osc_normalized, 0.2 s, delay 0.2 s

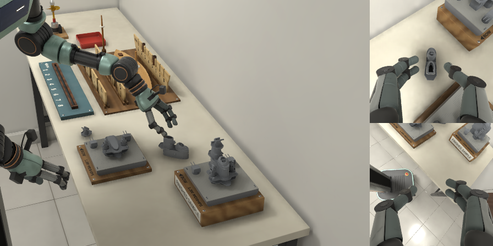R 299 -202 219, 25 55 -79, 97 -11 23, 57, tips 0 -38 145, 12 37 147, -12 37 147. L 457 297 104, 61 -6 -79, -11 -99 -1, 50, tips 0 34 146, 12 -33 147, -12 -33 147. Base. Camera 880 -1172 1041, -21 83 -52, 97 25 1

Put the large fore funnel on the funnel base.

[0.000, 0.000, 0.000, 0.000, 0.000, 0.000, 0.09, 0.000, 0.000, 0.000, 0.000, 0.000, 0.000, 0.000, 0.000, 0.000, 0.005, -0.002, -0.117, 0.000, 0.000, 0.000, 0.23, 0.000, 0.007, -0.003, 0.000, -0.009, -0.003, 0.000, 0.000, 0.000, 0.000, 0.000, 0.000]
